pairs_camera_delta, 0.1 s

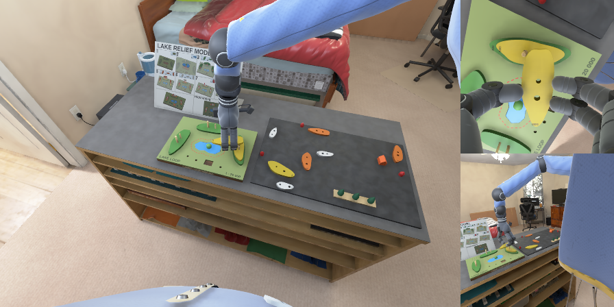R -6 -51 824, 0 63 78, 5 78 -63, 35, tips 0 -30 159, 15 28 160, -15 28 160. Base. Camera 718, 0 -62 -78

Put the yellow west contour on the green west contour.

position x=-33 y=-8 z=+7 rotation rx=+0.4 ry=-6.7 rz=-7.5 grip=-15 thumb thumb_x=+0 thumb_y=+6 thumb_z=-2 index index_x=+0 index_y=-5 index_z=-2 middle middle_x=+0 middle_y=-5 middle_z=-2 | base forward=+0 left=+0 turn_left=+0.0
